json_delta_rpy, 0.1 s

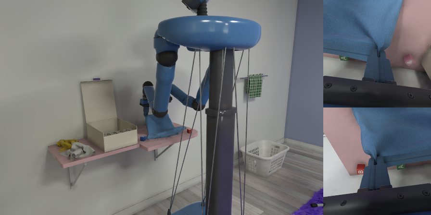R 563 -114 141, 17 0 -99, 0 100 0, 4. L 561 64 141, 17 0 -99, -1 100 0, 4. Base. Camera -892 1002 556, 78 -59 -21, -60 -80 -1

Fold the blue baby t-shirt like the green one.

{"right": {"position": {"x": 5.9, "y": 0.4, "z": -7.1}, "rotation": {"roll": 0.0, "pitch": 0.2, "yaw": 0.0}}, "left": {"position": {"x": 5.7, "y": -0.3, "z": -7.8}, "rotation": {"roll": 0.0, "pitch": 0.3, "yaw": -0.5}}}
